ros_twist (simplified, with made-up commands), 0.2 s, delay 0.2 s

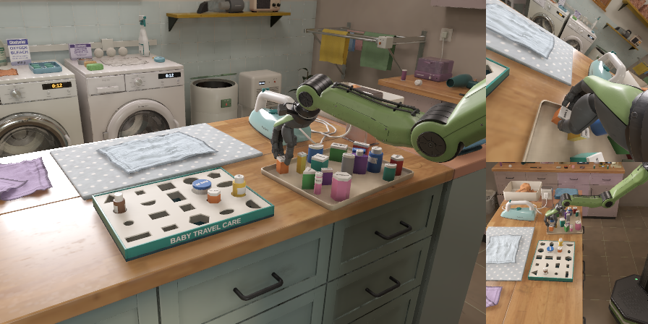R 654 -390 48, 0 2 -100, 79 -61 -1, 30, tips 15 25 125, 24 69 126, 6 69 126, -10 40 66. Base. Camera 214 550 467, 47 -79 -39, -85 -52 2

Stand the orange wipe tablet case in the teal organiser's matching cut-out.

twist: {linear: {x: 0.000, y: 0.000, z: -0.002}, angular: {x: 0.00, y: 0.00, z: 0.00}}
gripper: {position: 0.007}
thumb: {thumb_x: 0.000, thumb_y: -0.010, thumb_z: -0.002}
index: {index_x: 0.000, index_y: -0.008, index_z: 0.001}
middle: {middle_x: 0.000, middle_y: -0.004, middle_z: 0.001}
ring: {ring_x: 0.000, ring_y: 0.000, ring_z: 0.000}
cmd_vel: {linear: {x: 0.000, y: 0.000}, angular: {z: 0.00}}
